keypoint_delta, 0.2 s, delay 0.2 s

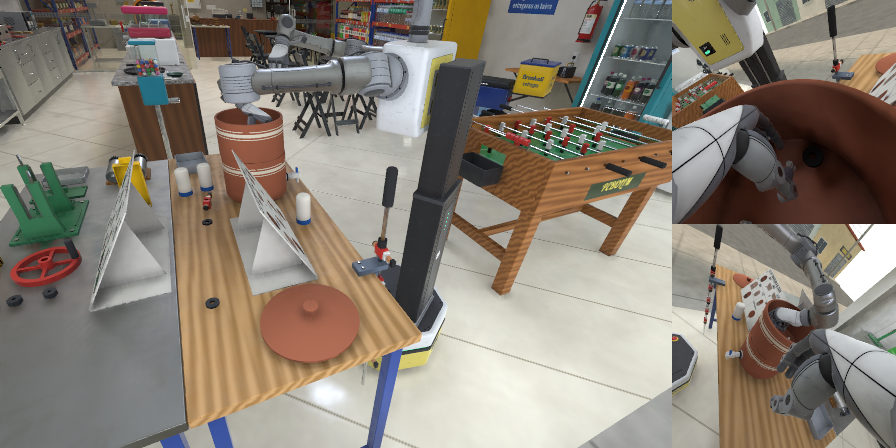R -229 292 1573, 0 100 0, -30 0 -95, 36, tips 14 25 134, 25 77 136, 6 77 136, -11 43 71. L -268 456 1251, 1 98 -20, -100 2 7, 17, tips 16 -28 122, 17 -74 124, 7 -47 80, -11 -43 72. Base. Camera 1481, 2 54 84, 100 -4 0

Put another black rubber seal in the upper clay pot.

R500500500501500504499500495t500500500i500500499m500500500r500500500 L493494486502500486520500509t499506500i499493499m500500500r500500500 B500500500
